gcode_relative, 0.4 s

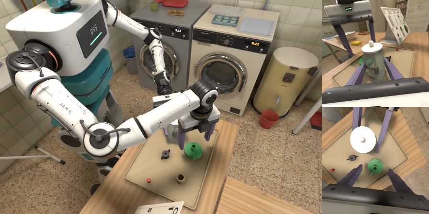R 548 -196 80, -2 3 -100, 87 50 0, 98. L 469 -146 63, 37 -87 -34, -92 -39 0, 67. Base. Camera 520 -623 703, -15 68 -72, 98 18 -4

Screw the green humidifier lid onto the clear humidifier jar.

T1 G91 G1 X0.6 Y-0.1 Z-9.1 A-1.1 B-0.4 C1.9 S97.9
T2 G91 G1 X0.0 Y0.0 Z0.0 A0.0 B0.0 C0.0 S56.9
